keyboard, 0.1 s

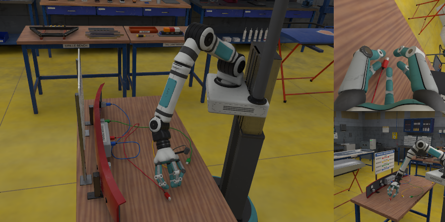R 76 847 877, 25 70 -67, -96 9 -26, 41, tips 0 -28 146, 28 -9 146, 16 23 147, -17 23 146, -28 -9 146. Base. Camera 910, 3 50 87, 100 -7 0

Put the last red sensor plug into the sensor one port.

> d1 f3 s1 e1 j4 x7
